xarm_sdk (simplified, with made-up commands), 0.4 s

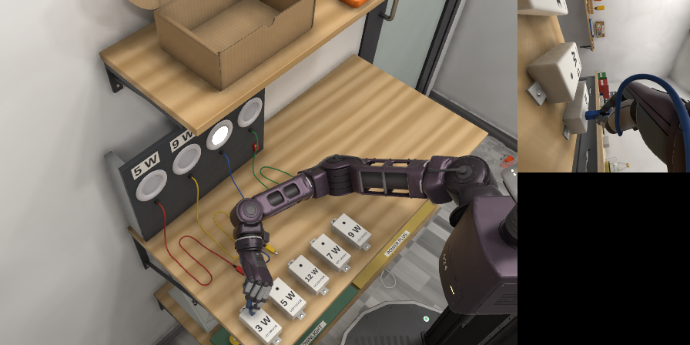R 535 18 56, 34 69 -64, -61 68 41, 0, tips 13 36 103, 13 52 106, 6 38 53, -8 35 47, -18 35 43. Base. Camera 532 448 1132, -2 -59 -81, -100 2 1
arm.set_servo_cartesian([535.1, 18.1, 56.2, 147.5, 40.9, -160.7])
arm.set_gripper_position(0)
arm.move_thumb(12.6, 36.1, 102.8)
arm.move_index(12.7, 52.2, 106.1)
arm.move_middle(5.7, 37.9, 52.8)
arm.move_ring(-8.0, 35.4, 47.4)
arm.move_little(-18.2, 35.2, 42.9)
base.move(0.0, 0.0, 0.0)

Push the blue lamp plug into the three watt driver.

arm.set_servo_cartesian([538.0, 14.6, 44.0, 148.3, 40.4, -160.3])
arm.set_gripper_position(5)
arm.move_thumb(16.4, 59.5, 89.8)
arm.move_index(19.0, 20.2, 89.7)
arm.move_middle(5.7, 37.8, 52.7)
arm.move_ring(-8.1, 34.9, 47.9)
arm.move_little(-18.0, 35.3, 42.8)
base.move(0.1, 0.0, 0.0)
